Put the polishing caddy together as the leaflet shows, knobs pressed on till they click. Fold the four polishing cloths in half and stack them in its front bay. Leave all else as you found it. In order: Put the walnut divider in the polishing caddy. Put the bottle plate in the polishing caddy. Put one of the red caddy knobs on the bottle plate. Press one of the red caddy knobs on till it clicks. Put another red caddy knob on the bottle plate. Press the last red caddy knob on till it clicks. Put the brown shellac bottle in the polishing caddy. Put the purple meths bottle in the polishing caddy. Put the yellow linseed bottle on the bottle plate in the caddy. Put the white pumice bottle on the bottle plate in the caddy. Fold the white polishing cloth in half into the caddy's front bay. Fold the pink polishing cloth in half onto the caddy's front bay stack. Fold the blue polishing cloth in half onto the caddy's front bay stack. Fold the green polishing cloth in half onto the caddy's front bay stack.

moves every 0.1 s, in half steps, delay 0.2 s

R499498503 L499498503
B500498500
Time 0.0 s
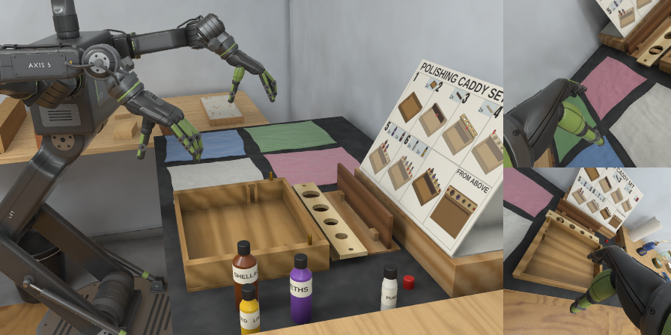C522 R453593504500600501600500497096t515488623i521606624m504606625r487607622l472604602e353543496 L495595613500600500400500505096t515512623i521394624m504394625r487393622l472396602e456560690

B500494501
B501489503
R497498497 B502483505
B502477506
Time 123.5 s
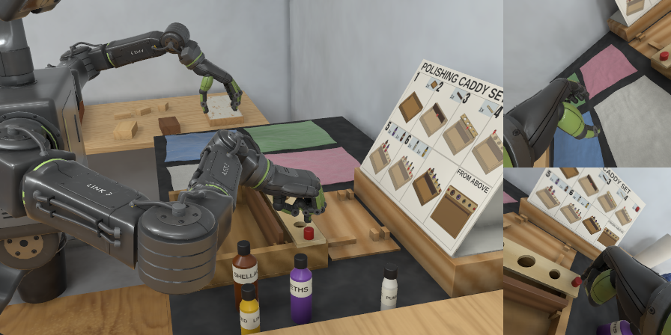C522 R520617474521597510595477519000t521544580i518547624m506543574r490540566l478539560e475577387 L474598604500600500402500480065t515493624i521413625m504413625r487413622l472410609e377567617

R503494501493500518500
R503496501494500516500e512482517
R503496501493500514500
R502496499494500511500
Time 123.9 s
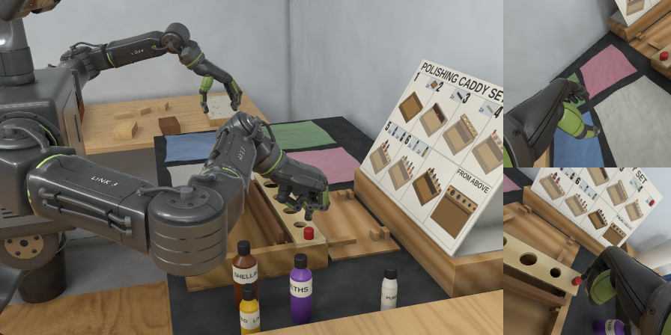C522 R521616474507600504598492520000t521544580i518547624m506543574r490540566l478539560e478573391 L474598604500600500402500480065t515493624i521413625m504413625r487413622l472410609e377567617

R500496500497500508500
R501496497498500505500
R499496498497500503500
R499498498
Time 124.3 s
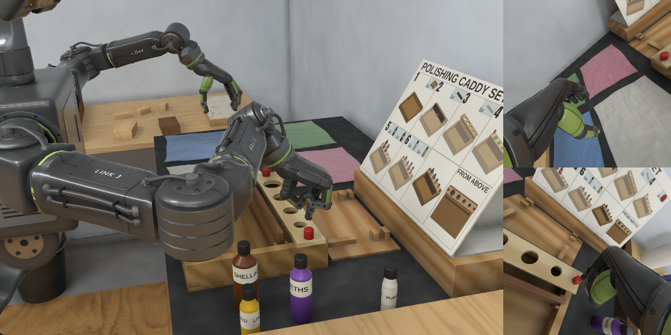C522 R521616474500600500598500520000t521544580i518547624m506543574r490540566l478539560e479572394 L474598604500600499402500480065t515493624i521413625m504413625r487413622l472410609e377567617

hold
hold
hold
Rt500501504i499506502m500500502
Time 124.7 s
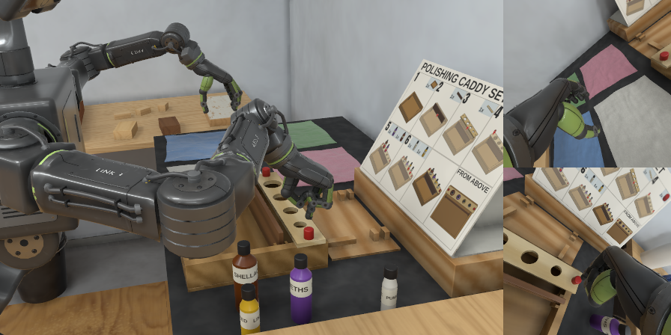C522 R521616474499600498598502520000t521544580i518547624m506543574r490540566l478539560e480571394 L474598604500600500402500480065t515493624i521413625m504413625r487413622l472410609e377567617

Rt499497522i499522505m500502516
Rt497476540i501542503m499515536
Rt495453538i503548499m499547546
Rt496449520i505533497m501558532l501500499
Rt498467502i506522495m502545512
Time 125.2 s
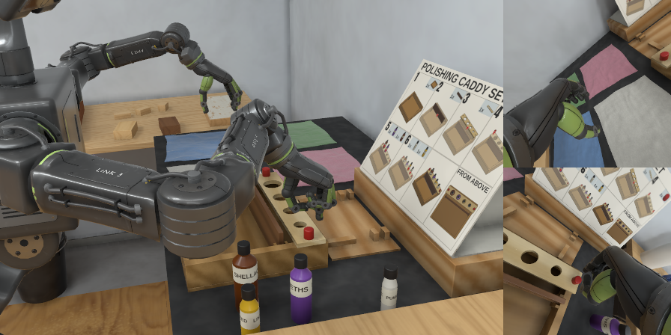C522 R521616474499600499598502520035t517522621i518584629m505560613r490540566l478539560e480571394 L474598604500600499402500480065t515493624i521413625m504413625r487413622l472410609e377567617

Rt499486497m501522500
Ri502507498
hold
Rt500511501i500494500m500491500
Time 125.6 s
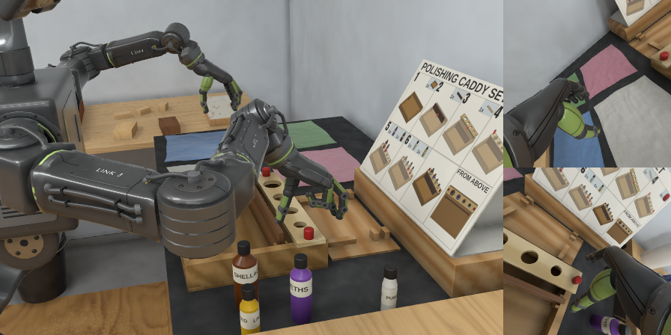C522 R521616474499600499598502520096t515489623i523602625m506606625r490540566l479539559e480571394 L474598604500600499402500480065t515493624i521413625m504413625r487413622l472410609e377567617

Rt500516501i500488500m500487500
Rt500514500i500488500m500487500
R499500498t500511500i500489500m500487500
Rt500513500i500487500m500488500
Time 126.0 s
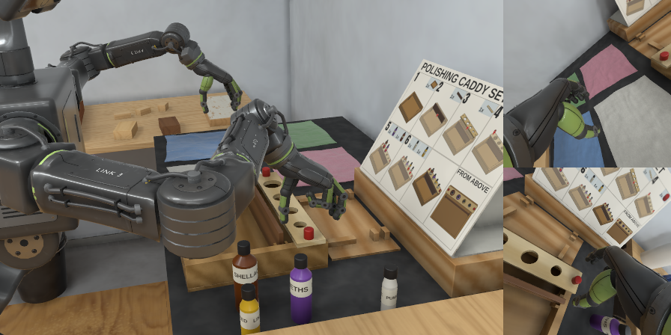C522 R521616474499600499598502520075t515503624i523592625m506594625r490540566l479539559e480571394 L474598604500600499402500480065t515493624i521413625m504413625r487413622l472410609e377567617

R499502498502500499500t500514500i500488500m500488500
Rt500512500i500489500m500488500
R497502499t500508500m500489500
R497502499t500501500i500498500m500499500l500501500
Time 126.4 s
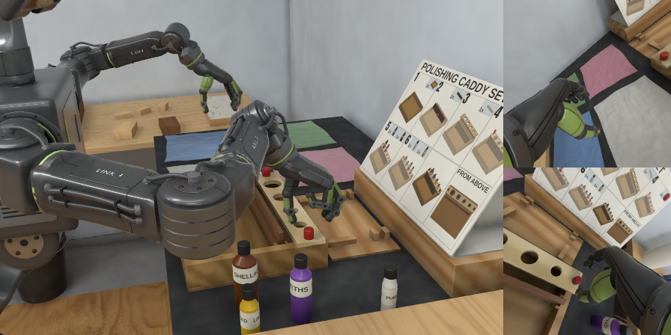C522 R521616474499600499598501520045t515518624i523578625m506579625r490540566l479539559e480572394 L474598604500600499402500480065t515493624i521413625m504413625r487413622l472410609e377567617

R497504499t500498500i500499500m500499500
R499502498t501500500i500498500m500499500
R499502498t501507499i500495499m500495499r500500498l500500499
R498502496502500499500t500501500i500499500m500499500r500499500l500499500
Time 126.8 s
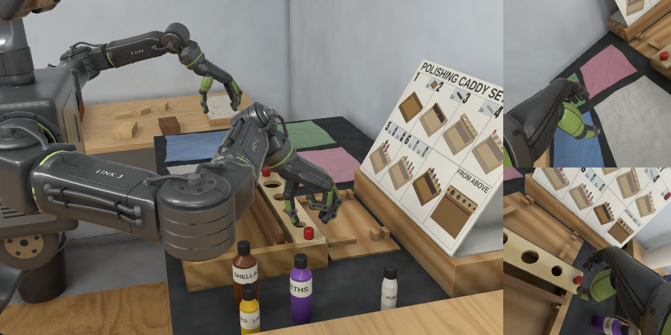C522 R521617475499600499598501520040t515520624i523574625m506574625r490540566l479539559e480572394 L474598604500600499402500480065t515493624i521413625m504413625r487413622l472410609e377567617

R498504496t500505500i500497500m500498500r500500499l501500500
Rt500499500i500501500m500501500r500500501l500500501
R499502498t500506499i500497500m500497500r500500499l500500499
R499502498t500499500i501500500m500499500r500500501l500500501
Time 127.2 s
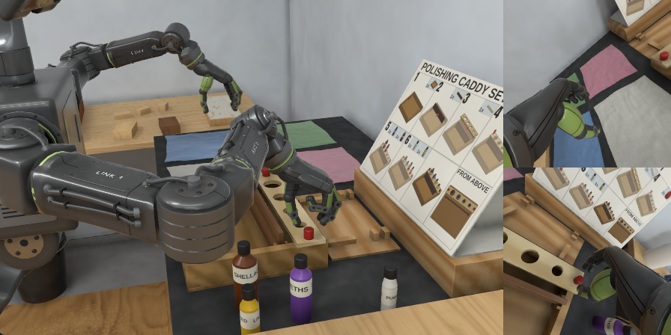C522 R521618475499600500598501520032t515524624i523571625m506572625r490540565l479539559e479573394 L474598604500600500402500480065t515493624i521413625m504413625r487413622l472410609e377567617

R499502498
Ri500501500l500500501
R497500499
R497500499
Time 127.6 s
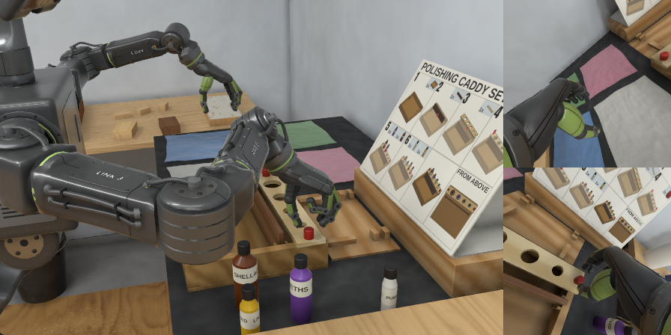C522 R521619475499600500598501520032t515524624i524571625m506570625r490540566l479539560e479573394 L474598604500600499402500480065t515493624i521413625m504413625r487413622l472410609e377567617

R499500498
R499500498502500499500
hold
hold
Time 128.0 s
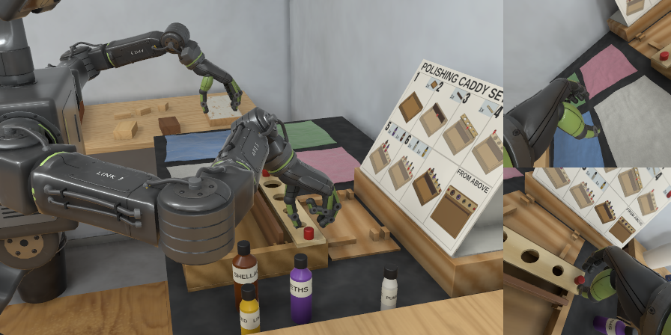C522 R521619475499600500598501520032t515524624i524571625m506571625r490540566l478539560e479574394 L474598604500600499402500480065t515493624i521413625m504413625r487413622l472410609e377567617

R498498496
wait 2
R499502498
R497504499
R497506499
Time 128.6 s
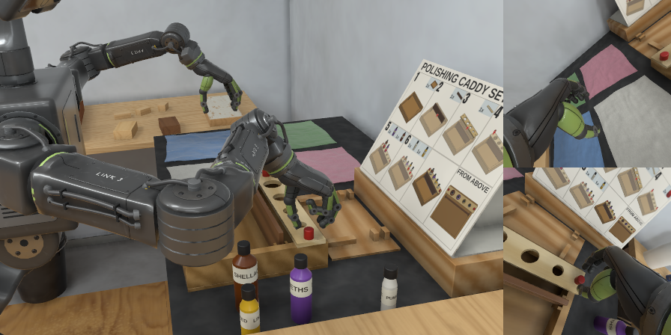C522 R521619475499600501598500520032t515524624i524571625m506571625r490540566l478539560e479574394 L474598604500600499402500480065t515493624i521413625m504413625r487413622l472410609e377567617

R497508497
R497510497
R498510496
R499508498
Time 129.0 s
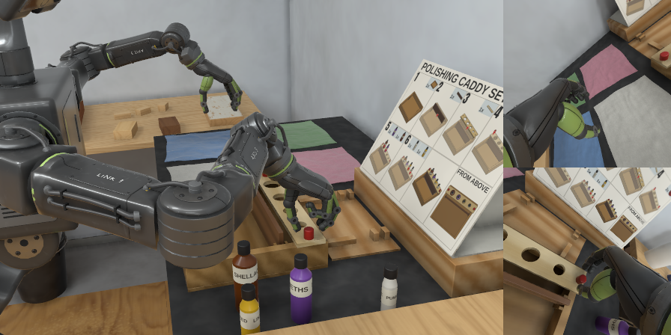C522 R521621475499600501598500520032t515524624i524571625m506571625r490540566l478539560e479575393 L474598604500600499402500480065t515493624i521413625m504413625r487413622l472410609e377567617

R498508496
R497506497
hold
R499500498499500498500
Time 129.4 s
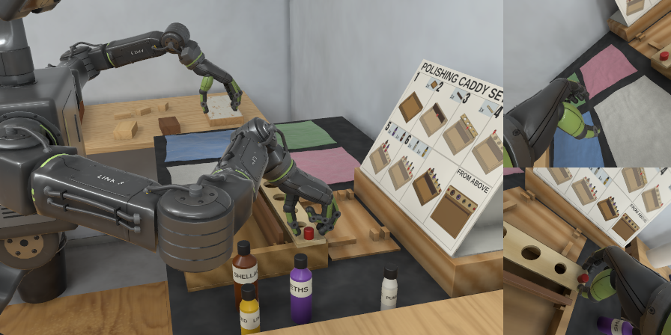C522 R521623475499600501598500520032t515524624i524571625m506571625r490540566l478539560e479576393 L474598604500600499402500480065t515493624i521413625m504413625r487413622l472410609e377567617

hold
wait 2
Rt500504500i500495500m500496500
hold
Rt500504500i500495500m500496500
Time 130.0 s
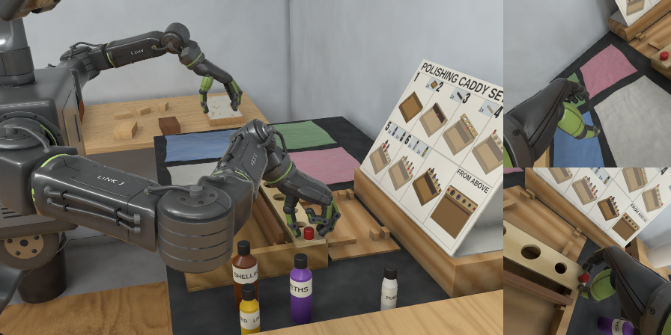C522 R521624475500600500598500520032t515524624i524571625m506570625r490540566l478539560e479576394 L474598604500600499402500480065t515493624i521413625m504413625r487413622l472410609e377567617

Rt500504500i500495500m500496500
Ri500495500m500496500
Rt499503500i500495500m500496500
Rt499504500i500495500m500496500
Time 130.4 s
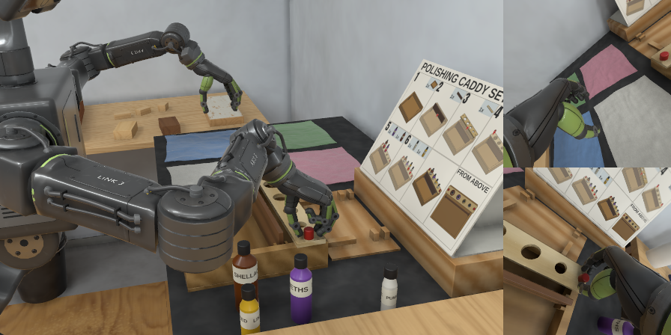C522 R521624475500600500598500520020t516529624i524564625m506565625r490540566l478539560e479576394 L474598604500600500402500480065t515493624i521413625m504413625r487413622l472410609e377567617

Rt500499500i500495500m500496500
Ri500499500m500496500
Rm500496501
Rt500504499i499497499m500500499
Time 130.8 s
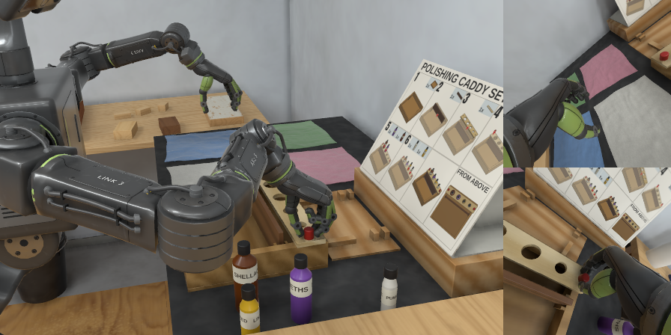C522 R521624475500600500598500520016t515529624i524559626m506559625r490540566l478539560e479576394 L474598604500600499402500480065t515493624i521413625m504413625r487413622l472410609e377567617

Rt500509498i499495498m500498498r500500498l501500498
Rt500507499i499496499m500499499r500500497
Rt500506499i499496499m500498499l501500497
Rt501506499i499495499m500497499r500500497
Rr500500497l501500497
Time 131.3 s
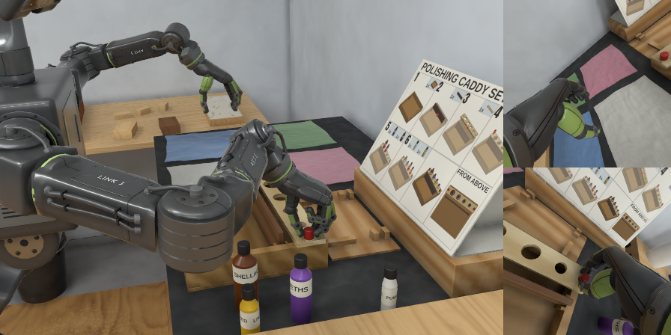C522 R521624475500600500598500520014t515531624i524559626m506560625r490540564l479539558e479576394 L474598604500600499402500480065t515493624i521413625m504413625r487413622l472410609e377567617

Rr500500497
Rt500507498r500500497l500500498
Rl500501498
Rt500508498r500501498
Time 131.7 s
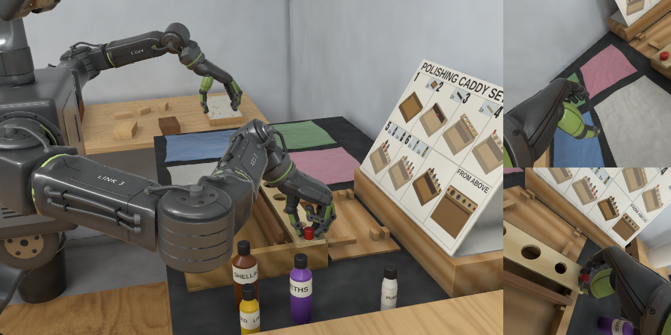C522 R521624475500600500598500520013t515531624i524559626m506559625r491540559l479539554e479576394 L474598604500600499402500480065t515493624i521413625m504413625r487413622l472410609e377567617

Rl500501498
Ri499494498r499501498
R497496497t501508498
Rr499501498l500501499
hold
Rt501509498r500501499l500501499
Ri499493498r500502499
R499498498
Rm500496498
hold
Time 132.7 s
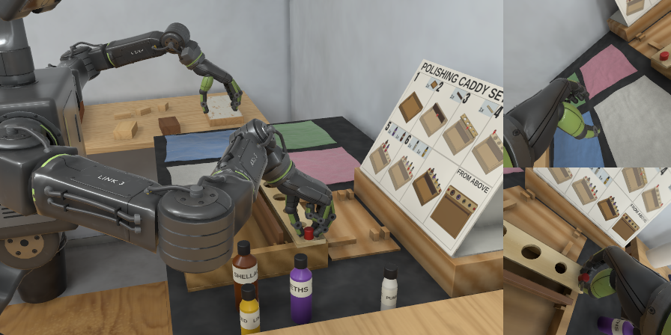C522 R521624475500600500598500520013t515531624i524558626m506560625r490543556l478542551e479576393 L474598604500600500402500480065t515493624i521413625m504413625r487413622l472410609e377567617

hold
Rt500505498i499496498m500498499
Rt500501500i500499500m500499500
Rt500498500i500502500m500502500
Rt500497500i500504500m500504500
Rt500493500i500511500m500509500r500499501l500499501
Rt500489500i500515499m500512500r500499502
Rt500493500i499510500r500498506l501498505
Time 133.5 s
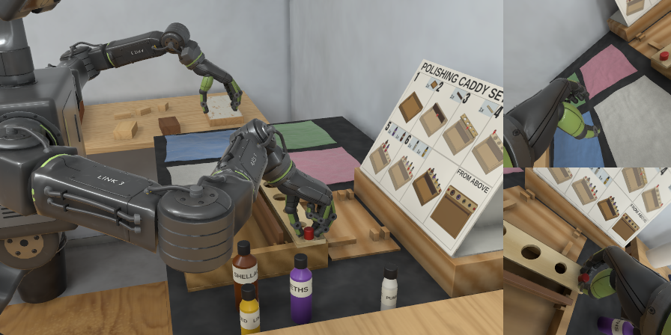C522 R521624475500600500598500520019t515528624i524562626m506562625r490543556l478542551e479576394 L474598604500600500402500480065t515493624i521413625m504413625r487413622l472410609e377567617

Rr500499504l501499504
Rr500499506l501498504
Rr500499505l501499503
Rr500499503
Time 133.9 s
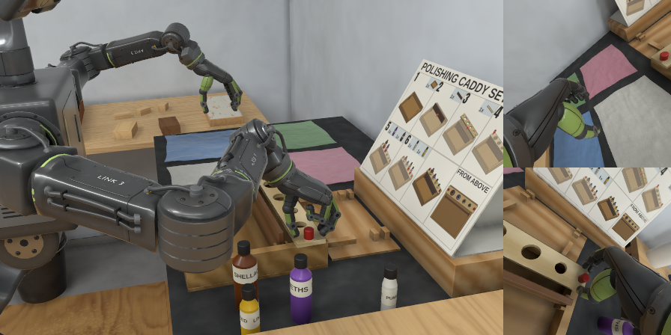C522 R521624475500600500598500520038t515520624i524574626m506573625r490541561l479540555e479576394 L474598604500600499402500480065t515493624i521413625m504413625r487413622l472410609e377567617

Rr500500502l500500502
R498496496
R498492496
R499484498l500501501
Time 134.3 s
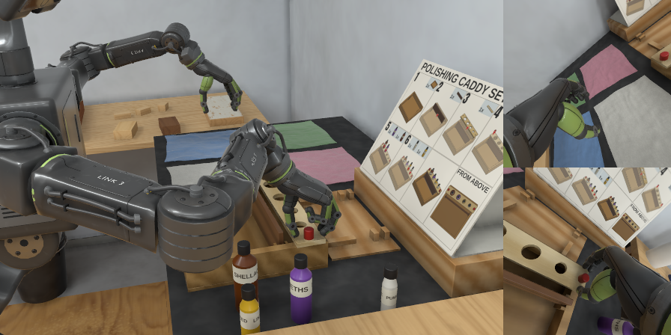C522 R521624475500600500598500520038t515520624i523574626m506573625r490540565l479538559e479576394 L474598604500600499402500480065t515493624i521413625m504413625r487413622l472410609e377567617

R497478499
R497470499
R497464499
R499456498
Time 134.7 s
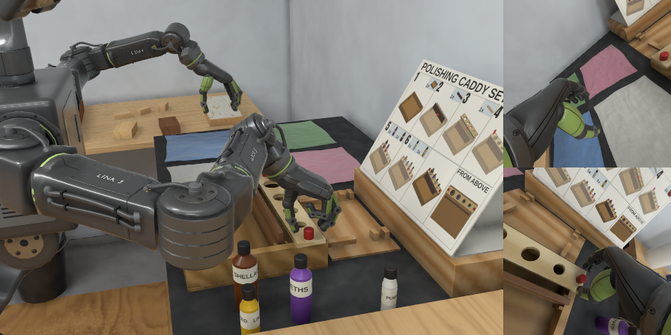C522 R521619475500600500598500520038t515520624i523574626m506573625r490540566l478539560e479574394 L474598604500600499402500480065t515493624i521413625m504413625r487413622l472410609e377567617

R499450498
R498446496
R497442497
R493444494501498502500
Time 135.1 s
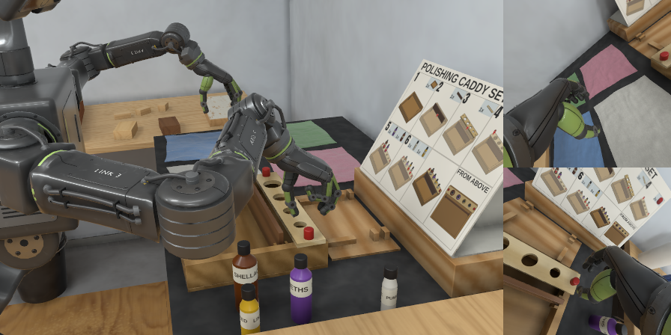C522 R521609475500600500598500520038t515520624i523574626m506573625r490540566l478539560e479570394 L474598604500600499402500480065t515493624i521413625m504413625r487413622l472410609e377567617

R486448487501494502500e493472488
R478458475500490500500
R468472466500486500500
R462486462500486500500
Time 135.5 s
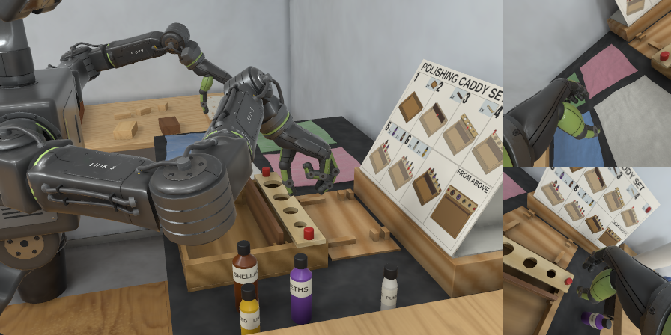C522 R518599472500600500597500524038t515520624i523574626m506573625r490540566l478539560e478565391 L474598604500600499402500480065t515493624i521413625m504413625r487413622l472410609e377567617

R459496459500484500500
R459498459500482500500
R459498459500482500500
R458500457500484500500
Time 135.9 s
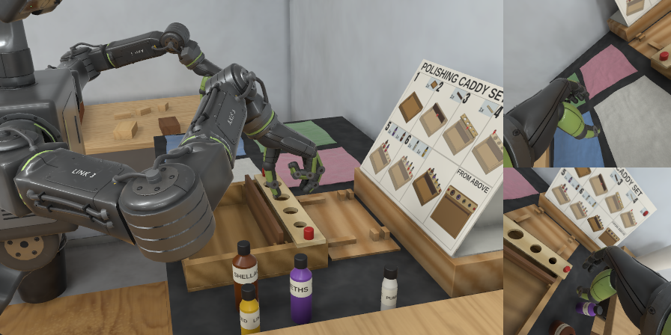C522 R510597464500600500593500536038t515520624i523574626m506573625r490540566l478539560e471565381 L474598604500600500402500480065t515493624i521413625m504413625r487413622l472410609e377567617

R459500459501484502500
R459498459501484502500
R459498459500484500500
R459498461500484500500
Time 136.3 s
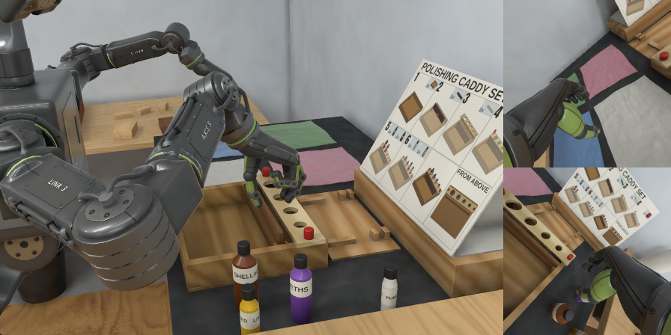C522 R501598455500600500588500547038t515520624i523574626m506573625r490540566l478539560e461566370 L474598604500600499402500480065t515493624i521413625m504413625r487413622l472410609e377567617

R462500462500484500500e445496463
R466506467500486500500e446496465
R473516472500488500500
R481524480501492502500
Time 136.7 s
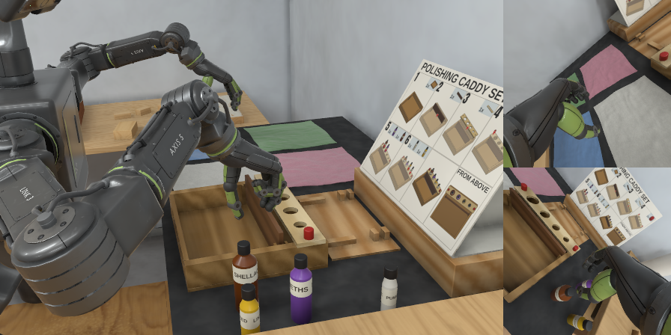C522 R494598447501600500582500557038t515520624i523574626m506573625r490540566l478539560e449566362 L474598604500600500402500480065t515493624i521413625m504413625r487413622l472410609e377566617

R489526489
R496526495
R499522498
R499518498
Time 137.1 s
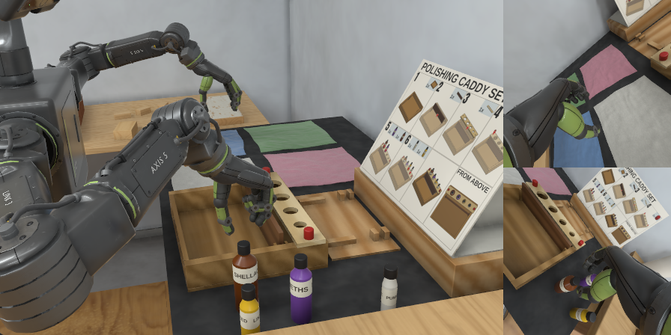C522 R491604445500600500580500560038t515520624i523574626m506573625r490540566l478539560e444567359 L474598604500600500402500480065t515493624i521413625m504413625r487413622l472410609e377567617

R499512498
R499508498
hold
hold
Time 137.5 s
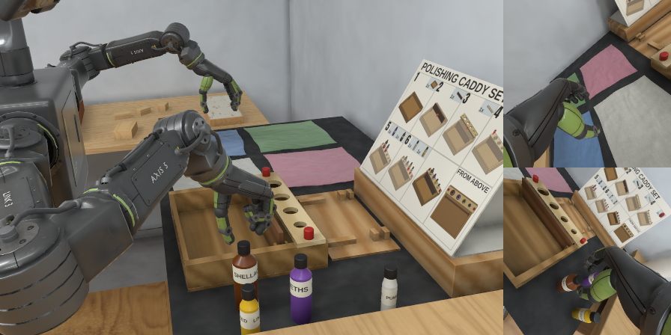C522 R491607445500600501580500559038t515520624i523574626m506573625r490540566l478539560e443568359 L474598604500600500402500480065t515493624i521413625m504413625r487413622l472410609e377567617

R500498500
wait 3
R500498500
hold
hold
R497502499
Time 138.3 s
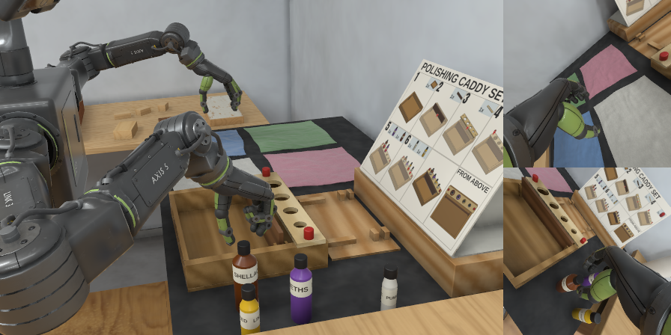C522 R491607445500600501580500559038t515520624i523574626m506573625r490540566l478539560e444568359 L474598604500600500402500480065t515493624i521413625m504413625r487413622l472410609e377567617

R497506499
R497512497
R497514497
R497514497
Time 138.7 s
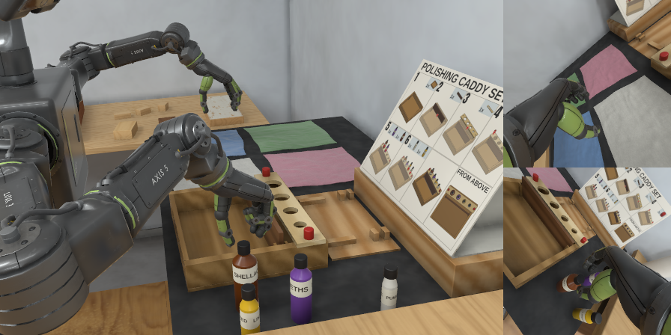C522 R491608445499600501580500559038t515520624i523574626m506573625r490540566l478539560e443568359 L474598604500600500402500480065t515493624i521413625m504413625r487413622l472410609e377567617

R497514499
R499514498
R500512500
R500508500
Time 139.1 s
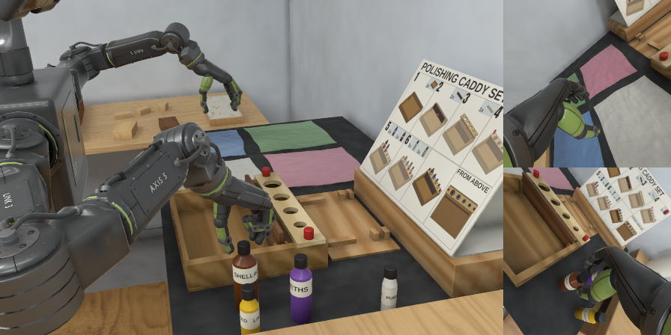C522 R490612445500600501580500559038t515520624i523574626m506573625r490540566l478539560e442569358 L474598604500600500402500480065t515493624i521413625m504413625r487413622l472410609e377567617

R499506498
R499502498
hold
hold
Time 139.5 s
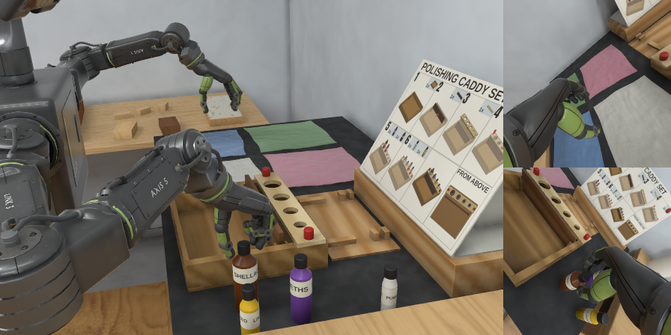C522 R490613445500600501580500559038t515520624i523574626m506573625r490540566l478539560e442569358 L474598604500600500402500480065t515493624i521413625m504413625r487413622l472410609e377567617

Rt500505500i500494500m500495500
hold
Rt500505500i500493499m500495500
Rt500504500i500493499m500495500
Rt500504500i500494500m500495500
Rt500504500m500495500
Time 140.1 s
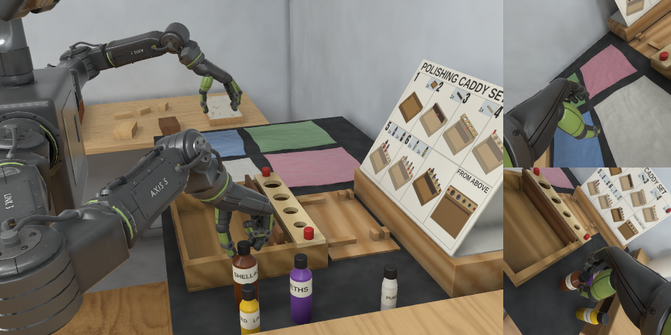C522 R490613445500600501580500559027t515525624i523566625m506568625r490540566l478539560e442569358 L474598604500600500402500480065t515493624i521413625m504413625r487413622l472410609e377567617

Rt500505500i500496500m500495500
Rt500505500i500494500m500495500
Rt500499500i500499500m500495500
Rt500502499i500498499m501500500
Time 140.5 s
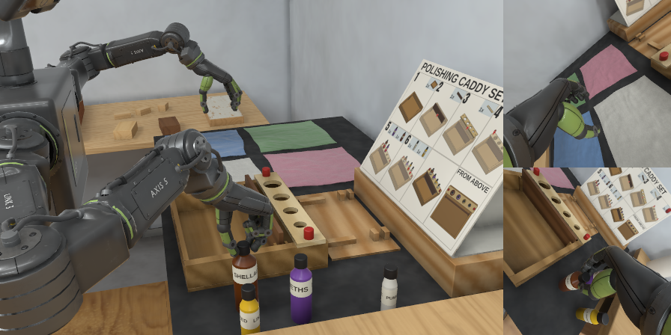C522 R490613445500600501580500559017t515530625i524562626m506561625r490540566l478539560e442569358 L474598604500600500402500480065t515493624i521413625m504413625r487413622l472410609e377567617

Rt501511497i499495498m500498498r500500499l501500499
Rt502519494i499492497m500495497r500500497l501500497
Rt502522493i498489496m499491496
Rr500500497l501500497
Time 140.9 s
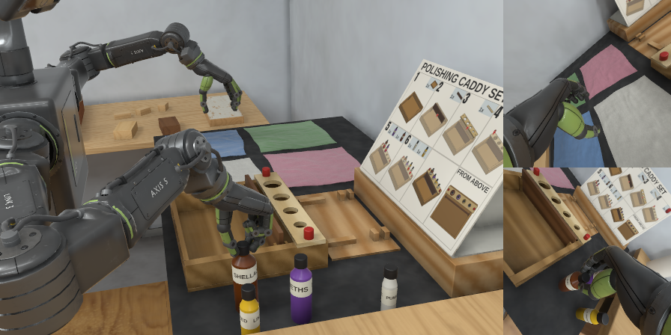C522 R490613445500600501580500559015t515530624i524561626m506560625r490540565l479539559e442569358 L474598604500600500402500480065t515493624i521413625m504413625r487413622l472410609e377567617

Rr500500497l501500498
Rl500500498
Rr500500497l500500498
hold
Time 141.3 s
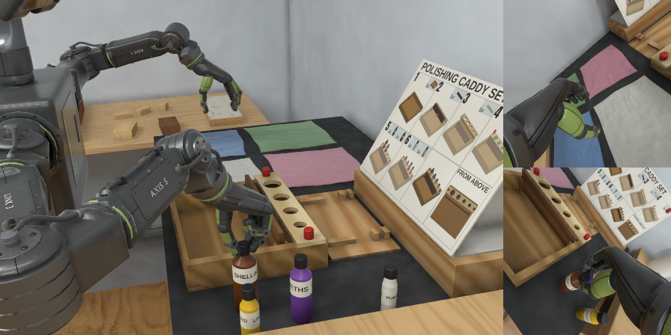C522 R490613445500600501580500559013t515532624i524561625m506560625r490540561l479539555e442569358 L474598604500600500402500480065t515493624i521413625m504413625r487413622l472410609e377567617

Rr500501497l500501498
R500496500
R498492501
R497486499r500501498l500501498
R499480498
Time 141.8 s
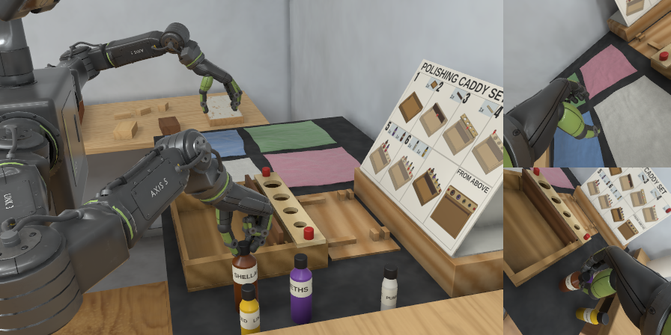C522 R490613445499600501580500559013t515532624i524561625m506560625r490541558l479540553e442569358 L474598604500600500402500480065t515493624i521413625m504413625r487413622l472410609e377567617

R499474498
R500466500t503519493i498488496r499502499l500501500
R500460500
R498456501
